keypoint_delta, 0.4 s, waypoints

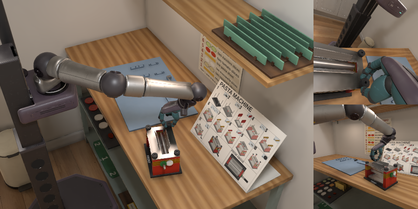R 43 1159 1212, -1 100 0, -94 -1 33, 15, tips 10 32 123, 24 59 124, 9 65 125, -10 43 56, -22 42 51. Base. Camera 1290, -1 65 76, 100 1 0

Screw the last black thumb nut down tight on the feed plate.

R499500502488500505516500496t514534484i497488496m496478490r500500500l501499500 B500500500
